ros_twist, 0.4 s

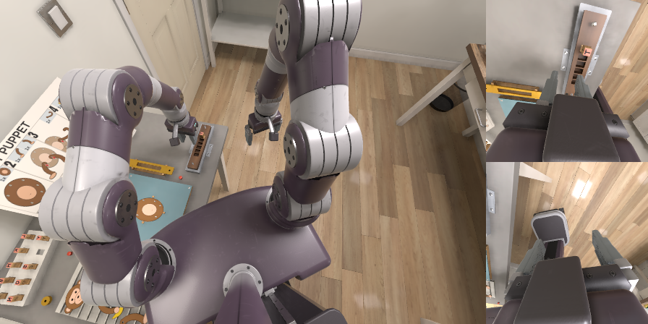R 332 -248 124, 0 0 -100, 0 -100 0, 94. L 452 1 86, 1 0 -100, -58 -81 0, 36. Base. Camera -2 -26 760, 38 -17 -91, -40 -92 0

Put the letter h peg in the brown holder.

right_twist: {linear: {x: 0.000, y: 0.001, z: 0.000}, angular: {x: 0.00, y: 0.00, z: 0.00}}
right_gripper: {position: 0.094}
left_twist: {linear: {x: -0.088, y: 0.216, z: -0.003}, angular: {x: -0.02, y: 0.00, z: 0.03}}
left_gripper: {position: 0.036}
cmd_vel: {linear: {x: 0.000, y: 0.000}, angular: {z: 0.000}}
